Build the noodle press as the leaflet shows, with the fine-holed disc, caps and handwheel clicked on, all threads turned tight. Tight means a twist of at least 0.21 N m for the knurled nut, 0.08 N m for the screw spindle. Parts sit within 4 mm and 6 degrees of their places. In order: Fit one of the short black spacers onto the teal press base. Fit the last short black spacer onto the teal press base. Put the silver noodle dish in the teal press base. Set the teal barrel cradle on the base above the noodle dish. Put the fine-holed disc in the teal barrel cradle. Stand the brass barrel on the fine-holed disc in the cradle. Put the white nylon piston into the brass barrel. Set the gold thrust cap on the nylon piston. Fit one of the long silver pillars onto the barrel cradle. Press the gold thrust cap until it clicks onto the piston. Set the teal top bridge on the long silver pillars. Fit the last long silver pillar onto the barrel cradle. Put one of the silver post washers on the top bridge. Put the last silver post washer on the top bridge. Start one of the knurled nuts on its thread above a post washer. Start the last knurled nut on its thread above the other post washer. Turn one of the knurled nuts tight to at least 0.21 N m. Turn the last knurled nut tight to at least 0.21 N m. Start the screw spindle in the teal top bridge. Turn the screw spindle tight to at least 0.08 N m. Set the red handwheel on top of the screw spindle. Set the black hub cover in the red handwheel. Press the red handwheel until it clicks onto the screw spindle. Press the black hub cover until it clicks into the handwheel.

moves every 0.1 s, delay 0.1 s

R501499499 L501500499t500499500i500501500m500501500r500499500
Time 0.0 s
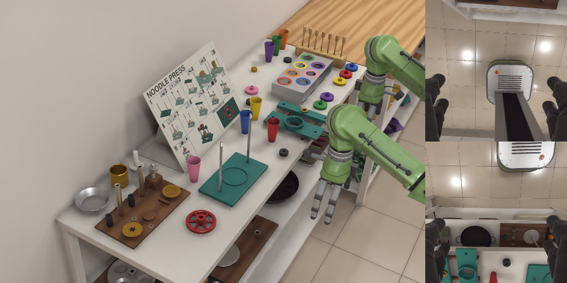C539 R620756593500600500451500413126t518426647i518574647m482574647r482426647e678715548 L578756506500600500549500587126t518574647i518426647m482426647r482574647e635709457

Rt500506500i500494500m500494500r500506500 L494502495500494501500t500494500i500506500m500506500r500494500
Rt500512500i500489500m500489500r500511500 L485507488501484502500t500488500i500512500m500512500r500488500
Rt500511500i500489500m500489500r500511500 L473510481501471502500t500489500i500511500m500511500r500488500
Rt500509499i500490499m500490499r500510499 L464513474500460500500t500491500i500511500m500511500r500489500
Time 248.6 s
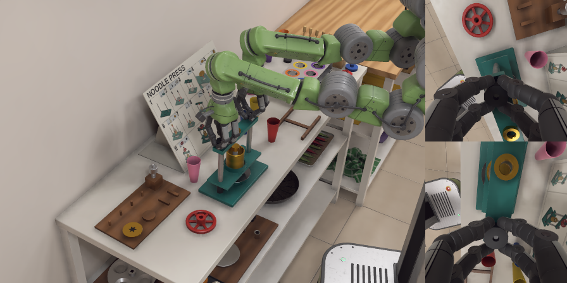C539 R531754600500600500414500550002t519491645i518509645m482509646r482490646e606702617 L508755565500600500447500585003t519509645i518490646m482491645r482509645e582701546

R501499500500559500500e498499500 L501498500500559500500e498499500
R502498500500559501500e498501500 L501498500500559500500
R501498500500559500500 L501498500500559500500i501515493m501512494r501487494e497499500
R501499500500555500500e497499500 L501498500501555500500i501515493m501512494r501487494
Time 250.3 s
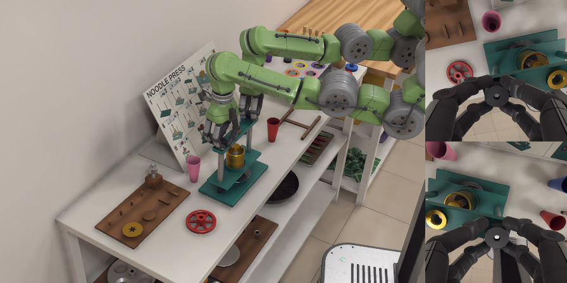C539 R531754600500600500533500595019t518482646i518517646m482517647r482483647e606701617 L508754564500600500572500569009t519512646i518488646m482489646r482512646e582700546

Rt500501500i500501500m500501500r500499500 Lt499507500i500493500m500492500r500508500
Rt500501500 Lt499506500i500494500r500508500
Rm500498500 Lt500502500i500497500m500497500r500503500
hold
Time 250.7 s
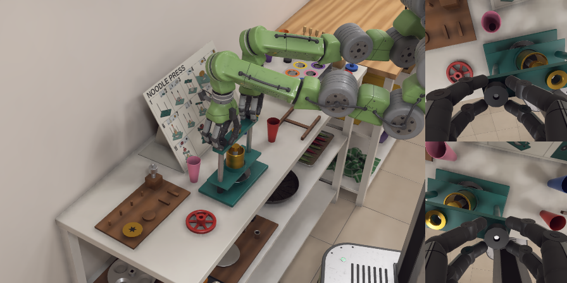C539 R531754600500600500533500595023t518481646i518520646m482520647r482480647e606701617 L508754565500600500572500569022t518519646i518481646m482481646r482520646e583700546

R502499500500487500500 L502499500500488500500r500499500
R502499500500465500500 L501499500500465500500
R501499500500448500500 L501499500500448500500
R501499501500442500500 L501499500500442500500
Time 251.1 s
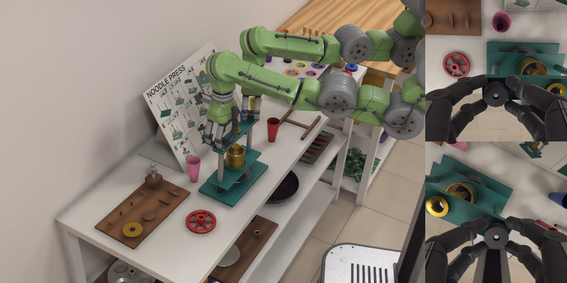C539 R531754600500600500501500600023t518481646i518520646m482519647r482481647e606702617 L508754565500600500547500588023t518519646i518481646m482481646r482520646e582701546

R501499501500442500500e497513500 L502500500500441500500e497505500
R502500501500442500500 L502499500500441500500
R502499500500441500500 L502499500499441500500
R501498500500441500500 L501498500499441500500
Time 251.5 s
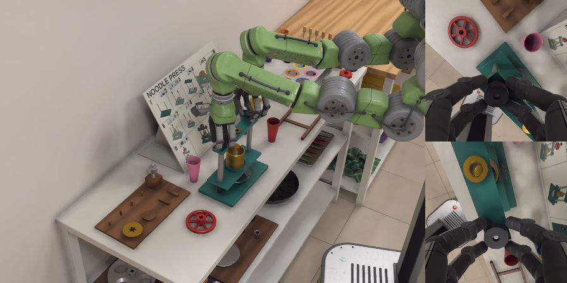C539 R531754600500600500426500567022t518481646i518520646m482519647r482481647e605707617 L508754565500600501465500594023t518519646i518481646m482481646r482520646e582704546

R501500500500441500500 L501500500500442500500
R501500500500441500500 L501499500500441500500
R501499500500441500500 L501499500500441500500
R501499501500441500500 L501499501500441500500
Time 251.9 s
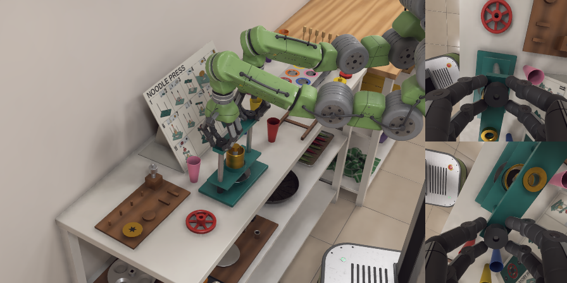C539 R531754600500600500401500489022t518481646i518520646m482519647r482481647e605710617 L508754564500600500406500535023t518519646i518481646m482481646r482520646e581709546

R501499501500441500500 L502499501500442500500
R502499501500442500500 L502499500500442500500
R502499500500442500500e498501500 L501499500500441500500e497504500
R502499500500441500500e499497500 L501499500500441500500
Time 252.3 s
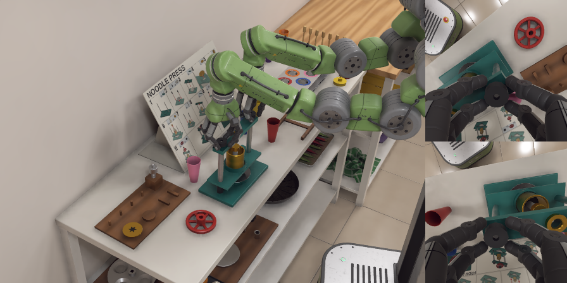C539 R531754600500600500443500418022t518481646i518520646m482519647r482481647e604714617 L508755565500600500411500454023t518519646i518481646m482481646r482520646e580713546

R501499500500441500500 L501499501500441500500
R502500500500442500500e498501500 L502500500500442499500e497503501
R501499500500442500500 L501498500500442500500
R501500501501441500500e499498500 L502499500500441500500e499498500
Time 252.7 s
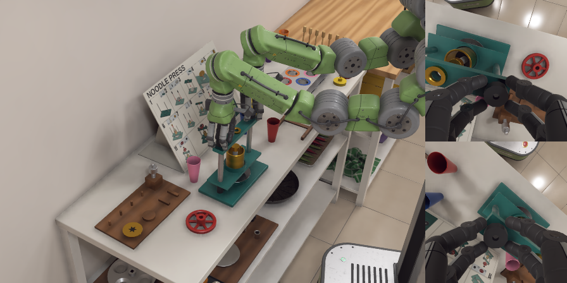C539 R531754600500600500523500403022t518481646i518520646m482519647r482481647e604714617 L508754565500600500476500403023t518519646i518481646m482481646r482520646e579715546

R501500501500441501500 L502500501500441500500
R502499500500441501500e499499500 L501499500500442500500e498498500
R502500500500441500500 L502500500500441500500
R501498500500441500500e498497500 L501498500500441500500
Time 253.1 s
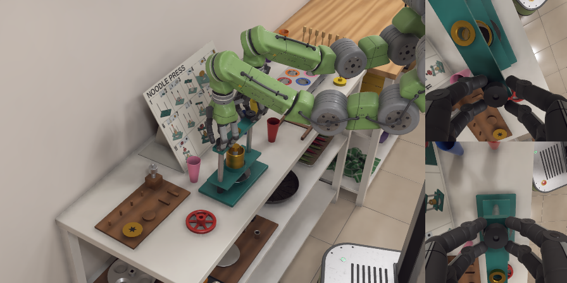C539 R531754600500600500588500453022t518481646i518520646m482519647r482481647e604714617 L508754565500600500557500418023t518519646i518481646m482481646r482520646e579715547

R501499500500441500500 L502499500500441500500
R501499501500441500500e499499500 L501498500500441500500
R501499500500442501500 L502499501500442500500
R502499501500442501500 L502499501500442500500
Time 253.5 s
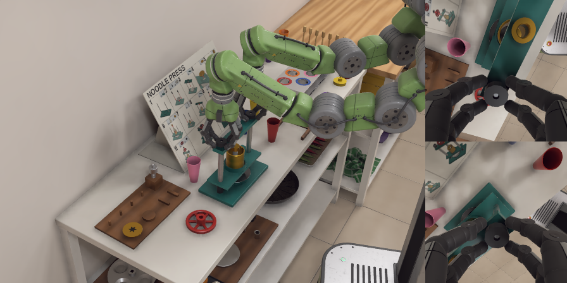C539 R531754600500600500593500535022t518481646i518520646m482519647r482481647e603714617 L508755565500600500599500489023t518519646i518481646m482481646r482520646e578718547

R502499500500454500500 L502499500500454500500
R502499500500476500500 L501499500500476500500
L502499500
hold
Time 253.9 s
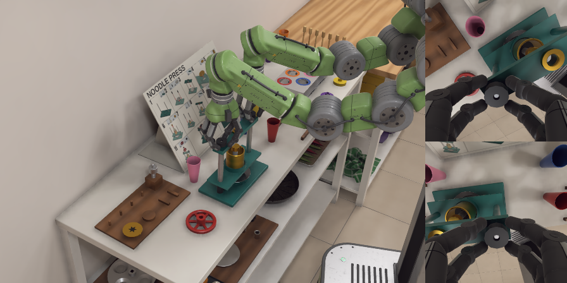C539 R531754600500600500563500578022t518481646i518520646m482519647r482481647e603716617 L508755565500600500591500541023t518519646i518481646m482481646r482520646e578720547

hold
hold
R501499501500500500500t500505500i500496500m500495500r500505500 Lt500496500i500505500m500504500r500496500
hold
Rt500505500i500496500m500495500r500505500 Lt500496500i500505500
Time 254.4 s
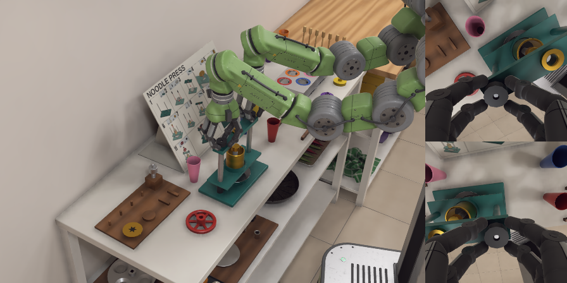C539 R531754600500600500563500578018t518483646i518518646m482517647r482483647e603716617 L508755565500600500592500540018t518517646i518483647m482482646r482518646e578720547

Rt500505500i500496500m500495500r500505500e498501500 Lt500496500i500505500m500504500r500496500e500496500
Rt500505500i500496500m500495500r500505500 Lt500496500i500505500m500504500
R502499500500504500500t501500500i500496500m500500499r500505500 L501498500500504501500t500496501i500501500r500496501
R502500500500523500500t500499500i500498500m500500499r500500499 L502499500500523501500t500501500i500500499m500504500r500496500
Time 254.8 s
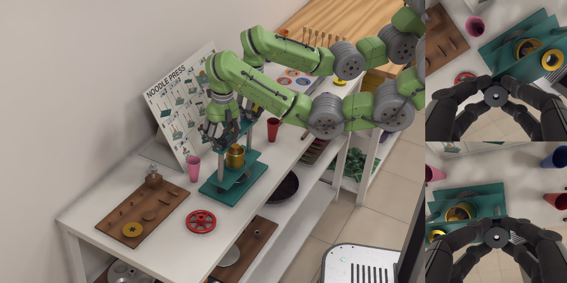C539 R531754600500600500563500577010t518488647i518514647m482514648r482487647e603716617 L508754565500600500592500540010t518513646i518487647m482486646r482514646e578719547

R502500501500544500500t500506498i500495498m500491497r500506497 L502499500500544500500t500498499i500505498m500503499r500497499
R501500500500554500500t500511496i500490496m500484495r500511495 L502499500500555500500t500494497i500512496m500508497r500491496
R501499500500556500500t500513494i500485493m500481492r500516493 L501499500500557500500t500490496i500518493m500513494r500486493
R502499500500557500500m500484493 L501499500500558500500t500490495i500517492m500514493r500486493
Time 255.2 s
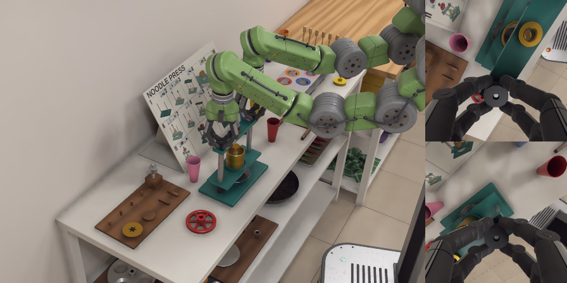C539 R531755600500600500596500527005t519490646i518511646m482511646r482491645e604713617 L508755565500600500598500479007t519511646i518489646m482490646r482511646e579717547

R502499500500557500500t499510496i500486494m500483493r500515494 L502498500500557500500i500516493
R502498500500557500500r500514494 L502498500500557501500t499491496
R502498500500557501500 L502498500500557501500
R502499500500557501500i500488495m500483492r500512494 L502498500500557500500m500511495
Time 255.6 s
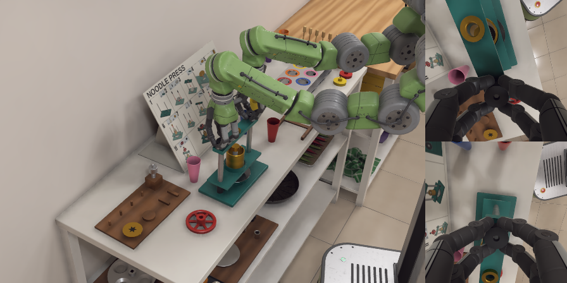C539 R531755600500600500586500448003t519490646i518509645m482511647r482493645e605709617 L508755565500600500550500414004t519510645i518490646m482491645r482510645e580715546

R501499500500558500500 L502498500500557500500
R501498500500558500500t499511495i500489495m500483492r500513494 L502498500500558500500
R501498500500559500500 L502498500500558501500
R501498500500559500500 L502498500500557501500
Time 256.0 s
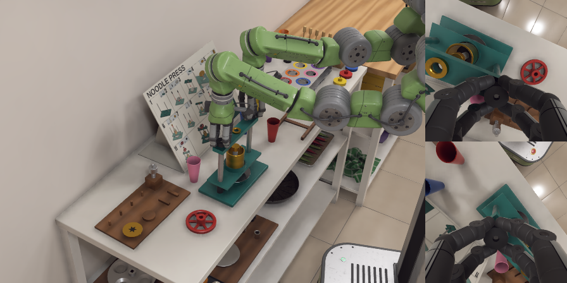C539 R531755600500600500522500403000t519491646i518506644m482510646r482494645e606705617 L508755565501600500470501405004t519510645i518490646m482491645r482510645e580711546

R501498500500559500500 L502498499500557501500
R501498500499560501500 L501498499500558500500
R501498500500561501500e499500501 L501498499500558500500
R501498500500561500500 L501497500500557501500
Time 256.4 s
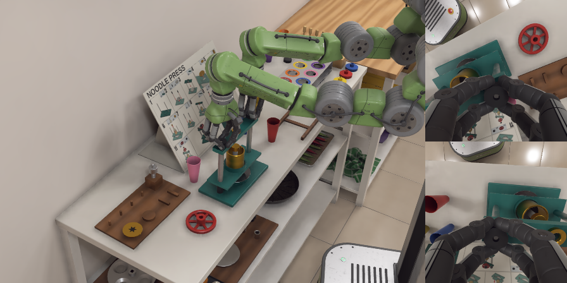C539 R531755600500600500445500417000t519492646i518505644m482509646r482495644e607700617 L508755565501600500409501458004t519510645i518490646m482491645r482510645e581708546

R501498500500560500500e497501500 L501498500500557501500t499495498i500510496m500507497r500493497
R502498500500559500500 L501498500500557501500
R502498500500559501500e499501500 L501498500500558501500i500512494m500508496r500491496
R502498500500559501500e499503500 L502498500500558500500t499493497i500514494m500510495r500489495e499495500
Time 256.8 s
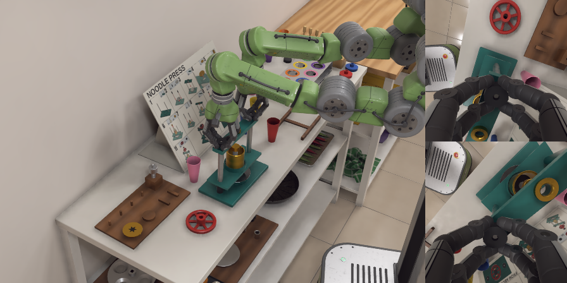C539 R531755600500600500401500485003t520489647i518508645m482507645r482498644e606700617 L508755565500600500407500537004t519509645i518489646m482491645r482511645e582704546

R502497500500559501500t499515494i500488494m500485493 L502498499500558500500t499492497i500516493m500512495r500487495
R502497499500559500500e498499500 L502497500500558500500m500511495
R502497499500556500500 L502497500500554500500
R502498498500537500500 L502498500501535500500r500487494
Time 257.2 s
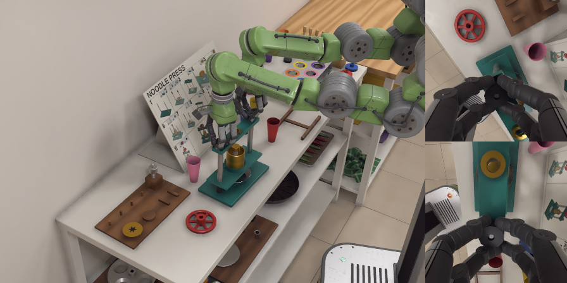C539 R531755601500600500421500562003t521486648i518506644m482511647r482502642e607701618 L508755565500600499464501593003t520508645i518489646m482493644r482510645e583701546

L502497500501515500500
hold
hold
L503497501500511500500
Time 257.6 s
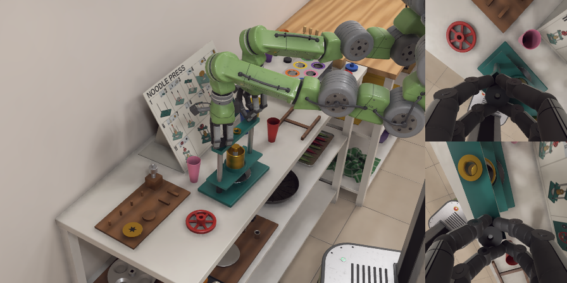C539 R531755601500600500436501577000t521488648i518504644m482513648r482504640e607700618 L507755564500600500485500599002t521506645i518489646m482496643r482509645e583700546

L503497501501521500500e499501501
L503497501501518500500t497493497i500519492m500508496r500486494
hold
hold
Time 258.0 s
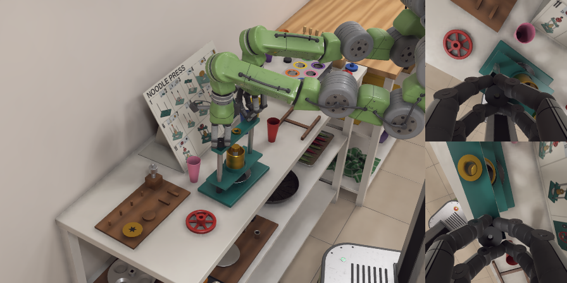C539 R531755601500600500436500577000t521488648i518504644m482513647r482504640e607700618 L507755564500600500505500600000t522504644i518489647m482498643r482510645e583700546

hold
R501499498500497501500i500492496m500479491 L503497501500497500500t497496498
R501499498500494501500t497510495i500497498m500485493r500496501 L503498501500493500500t497500499i500513494m500501498r500491496
R501499498500495501500t497499498i500507501m500497497r500486505 Lt497508501i500501498m500491502r500502500
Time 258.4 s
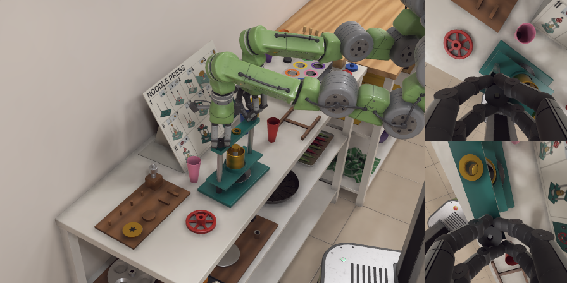C539 R531755601500600500434500575000t522490647i518504644m482513647r482504640e607700618 L507755564500600500503500600000t522504644i518489647m482498643r482509645e583700546

Rt497492500i500514503m500506499r500479506 Lt498514502i500493499m500484503r500509501
Rt497491500i500515503m500507500r500477507 Lt497515503i500492500m500483504r500510502
Rt497493500r500474507 Lt497514503i500493501m500484504r500509502
Rt496496500r500472507 Lt498505501i500495500m500493501r500504501
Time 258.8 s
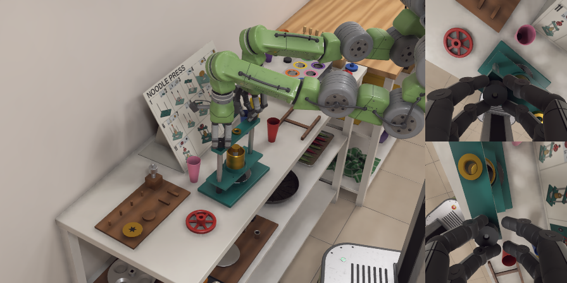C539 R531754601499600500432500574019t521481647i518517646m482517646r482498641e607700618 L507755565500600500500500600020t520518646i518482646m482483646r482517646e583700546

Ri500501500m500501500r500470506 Lt499500500i500497500m500499500r500501500
Rt496500499r500469506 L502499498i500499500m500502499
Rt495502499r500468506 Lt500498500i500502500
Rt495504498r500467506 L502499497
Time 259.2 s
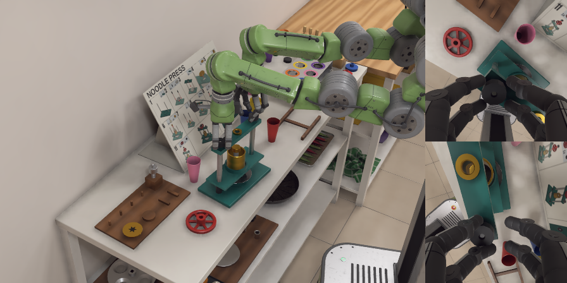C539 R531754601499600500432499574027t521476647i518519647m482519647r482491643e607700618 L508755565500600500500500600025t518520647i518479647m482480647r482519647e583700546

Rt496505498i500497499m500497499r500483505 L502499496
Rt497510497i500490497m500490497r500498502
Rt497515495i500485494m500485494r500506498
Rt497515495i500486494m500486494r500506498
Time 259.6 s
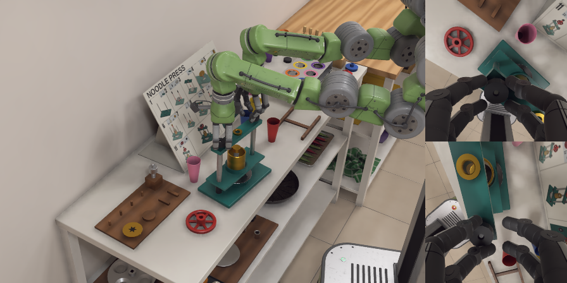C539 R531754601499600500432500574021t521476647i518513645m482513645r482493642e607700618 L508754564500600500500500600023t518519647i518481646m482481646r482519647e583700545

Ri500493497m500493497r500501500
Rt499510497i500500501m500496499r500497502 Lt500499499
Rt499507498i500506503m500500501r500492503
Rt498502500i500512505m500507502r500486505
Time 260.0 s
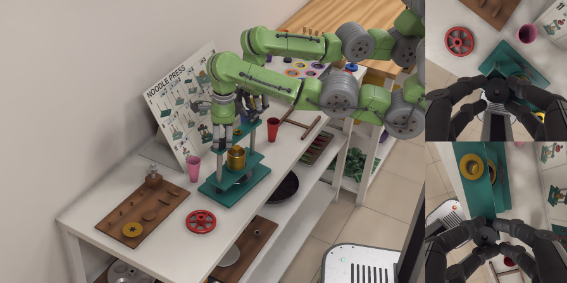C539 R531754600499600500432500574009t521480646i518505642m482510644r482498641e607700617 L508754564500600500500500600023t518520647i518481646m482481646r482519647e583700545

Rt497500501i500514505m500510503r500482506
Ri500511503m500509502r500481506
Rt497503499r500478506
Rr500476506
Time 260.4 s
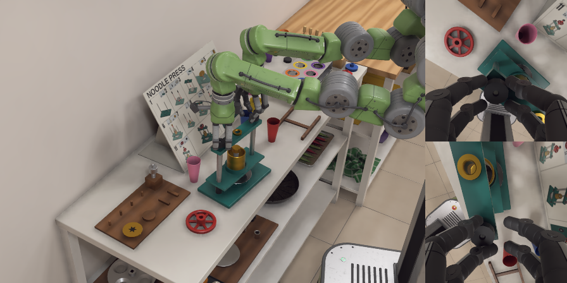C539 R531754600499600500432500574027t521476648i518519647m482519646r482494642e607700618 L508755564500600500500500600022t518519646i518481646m482481646r482519647e583700545

Rt497506498r500474506
Rt497508498r500472506
Rr500471506
Rt497510497r500469506
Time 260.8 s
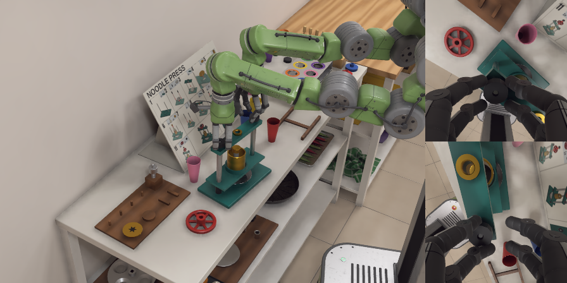C539 R531754601499600500432500574030t521474648i518520647m482520646r482490643e607700618 L508755564500600500500500600022t518519646i518481646m482481646r482519647e583700545

Rt496511497r500467506
Rt495512496r500466506
Rt495513496r500465505
R503502498i500501500m500501500r500462505 Lt500501500i500499500m500499500r500501500
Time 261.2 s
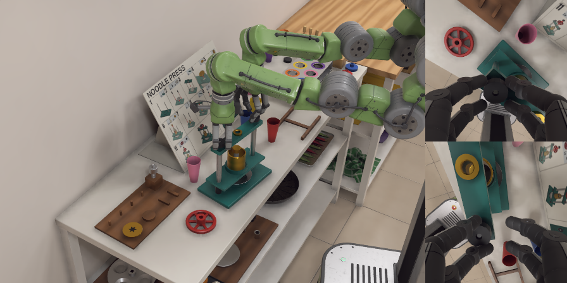C539 R531754601499600500432500574030t521474648i518520647m482520646r482488644e607700618 L508755564500600500500500600023t518519646i518481647m482481646r482519647e583700545

R503496499t494508496i500507500m500507500r500454503 L501494499500499500500t500507500i500493500m500494500r500507500
R503487500t494503496i500511500m500511500r500447500 L501486498500498500500t500511500i500488500m500490500r500511500
R506481506t494503496i500509500m500509500r500446498 L498480490500492500500i500491500m500491500r500509500
R512477515t494507495r500450497 L496478479500482499500
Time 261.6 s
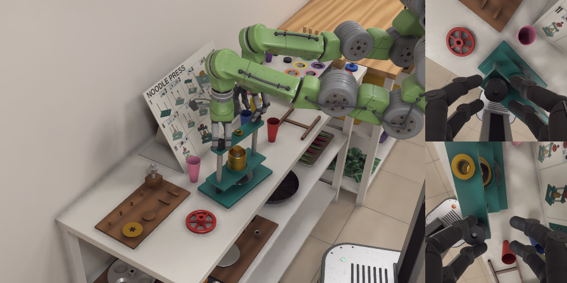C539 R530752601500600501432499574044t521467648i518528647m482528647r482475647e607699618 L507751564500600500497500600039t518527646i518473647m482474647r482527647e583699545

R520481530t493510495 L493483470500474499500
R526491546t499499500r500505500 L490492465500471500500
R525502556t502495503r500529503 L486510463500469500500
R523510559t503494503r500532502 L482526461500467500500
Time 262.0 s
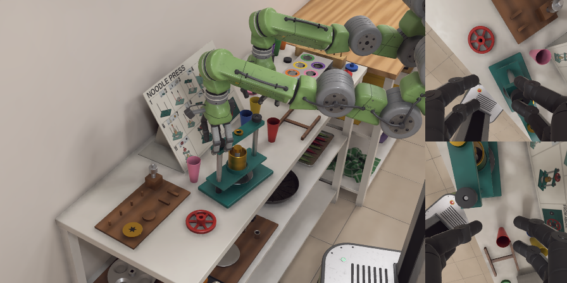C539 R538746615498600500432499574040t515474644i518531647m482531647r482441645e613698623 L503746550501600501461500592044t518530646i518470647m482470647r482530647e579696541

R522515558r500521500 L481538461499465500500
R522519556 L484541462499463501500
R523522554r500505500 L489535469499467502500
R524525554r500502500 L494525478499475502500
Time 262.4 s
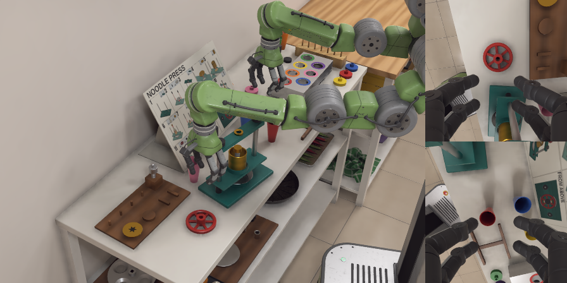C539 R547753639499600499432500573045t518470646i518531647m482531647r482467646e623704631 L495762535501600501421501561044t518530646i518470647m482470647r482530647e573703534

R524526553 L498514488499485501500
R524527553501500499500
R523526551 L501500500500499501500
R521524548 L501499501500500501500
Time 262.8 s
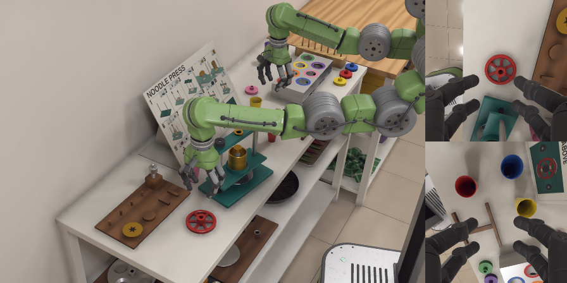C539 R556764660500600499432500573045t518469646i518531647m482531647r482469647e629711637 L494767530501600500411500545044t518530646i518470647m482470647r482530647e571707531

R518519539
R513513528
R508507515
R504502506
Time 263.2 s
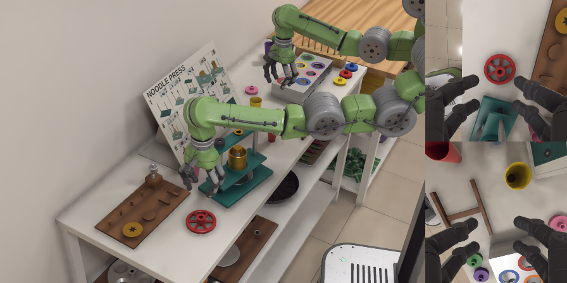C539 R563771675500600499432501573045t518469646i518531647m482531647r482469647e632715641 L494767530500600500411500545044t518530646i518470647m482470647r482530647e572707531

hold
L501500500
hold
hold
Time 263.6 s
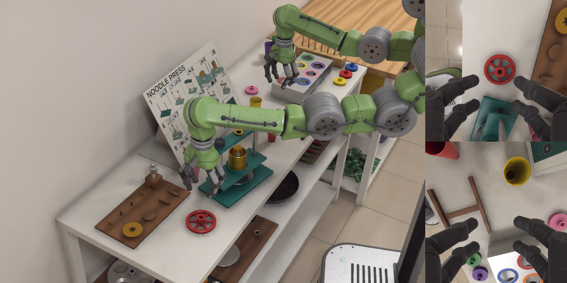C539 R563771676500600500432500573045t518469646i518531647m482531647r482469647e632716641 L494767530500600500411500545044t518530646i518470647m482470647r482530647e572707531

B502503495
B508509482
B517517464
B525525449
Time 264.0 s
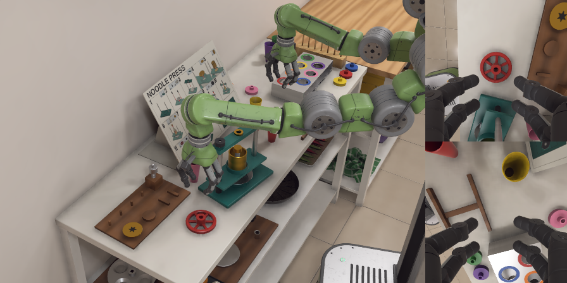C539 R565771678500600500434500576045t518469646i518531647m482531647r482469647e632716641 L491767534500600500412500548044t518530646i518470647m482470647r482530647e569707532

B530530438
B533533432
B533533432
B530530438
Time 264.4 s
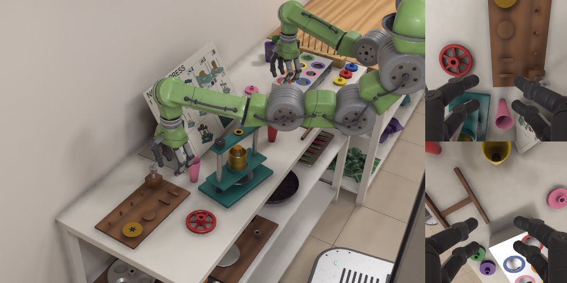C539 R568771685500600500449500586045t518469646i518531647m482531647r482469647e629716637 L470768557500600500422500563044t518530646i518470647m482470647r482530647e549707540

B524525448
L505496501 B517517463
B509509481
hold
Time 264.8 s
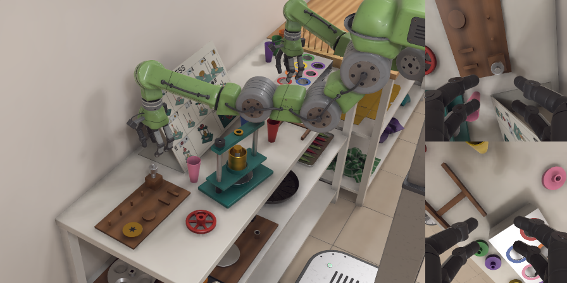C539 R572771690500600500461500592045t518469646i518531647m482531647r482469647e626716633 L457768577500600500432500573044t518530646i518470647m482470647r482530647e532707550

hold
hold
hold
hold
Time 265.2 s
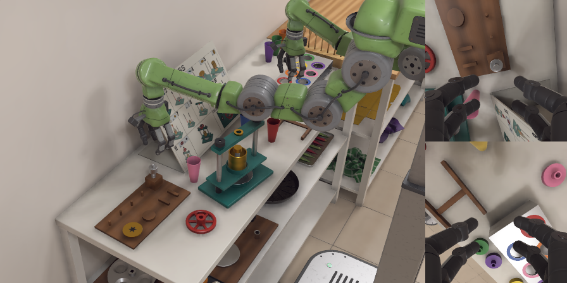C539 R574771690500600500461500592045t518469646i518531647m482531647r482469647e626716633 L459767577500600500432500573044t518530646i518470647m482470647r482530647e531707551

hold
hold
hold
hold
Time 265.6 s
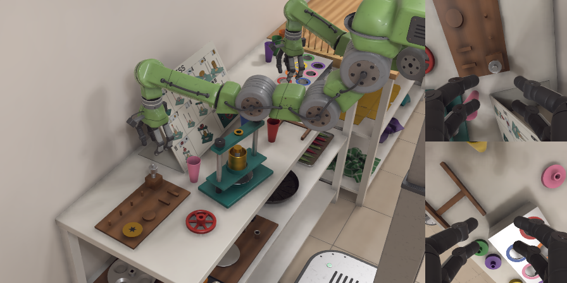C539 R573771690500600500461500592045t518469646i518531647m482531647r482469647e626716634 L458768577500600500432500573044t518530646i518470647m482470647r482530647e531707551

L502512500500490500500
L502526501500480500500
L502533501500480500500
L500528501500487501500
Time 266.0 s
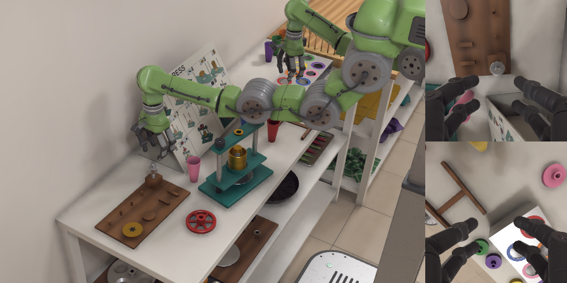C539 R573771690500600500461500592045t518469646i518531647m482531647r482469647e626716634 L458774577500600500420500560044t518530646i518470647m482470647r482530647e531710551

L501517500500494501500
hold
hold
hold
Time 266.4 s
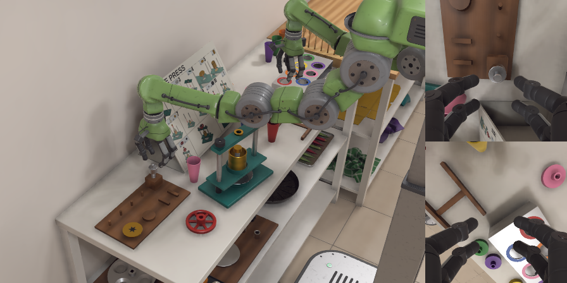C539 R573771690500600500461500592045t518469646i518531647m482531647r482469647e626716634 L458781578500600500415500553044t518530646i518470647m482470647r482530647e531713551

hold
L501500501
L501500502
hold
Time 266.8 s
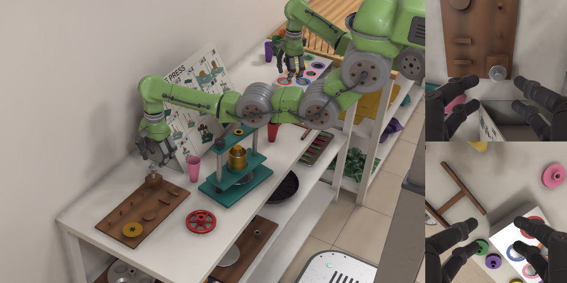C539 R573771690500600500461500592045t518469646i518531647m482531647r482469647e626716634 L458781578500600500415500553044t518530646i518470647m482470647r482530647e531713552

hold
hold
L500508499
L499518498
L500520498
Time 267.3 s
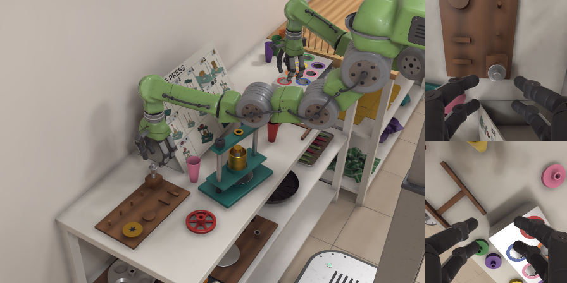C539 R573771690500600500461500592045t518469646i518531647m482531647r482469647e626716634 L458782578500600500415500553044t518530646i518470647m482470647r482530647e531713552

L501515499
L501507500
hold
hold
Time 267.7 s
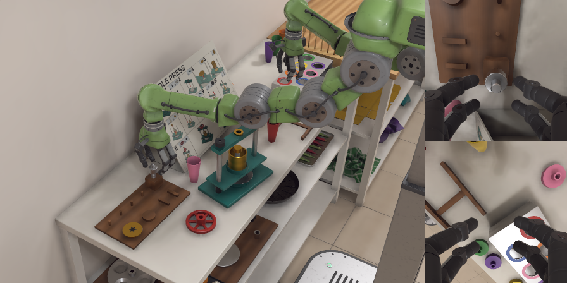C539 R573771690500600500461500592045t518469646i518531647m482531647r482469647e626716634 L457789578500600500415500553044t518530646i518470647m482470647r482530647e530714552

L502499499
Lt500498500i500503500m500503500r500497500
L501500498t500492500i500508500m500508500r500491500
L500499498t500489500i500512500m500512500r500488500
